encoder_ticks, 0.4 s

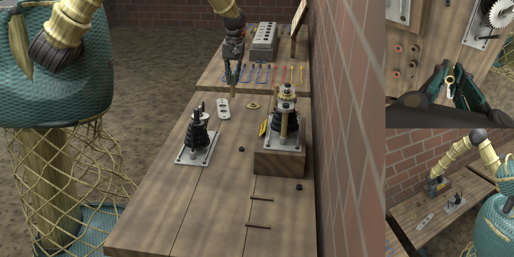R joints 142 -2 26 107 -22 -40 -42, 674 18 210, -1 1 -100, -99 14 1, 14. Torso joints 648. Base. Camera 663 -1577 784, -8 89 -44, 100 8 -3
3669,2030,2349,3269,1799,1592,1568,14,648,0,0,2048

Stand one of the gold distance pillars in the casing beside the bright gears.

3762,2088,2329,3403,1784,1615,1559,0,648,0,0,2048
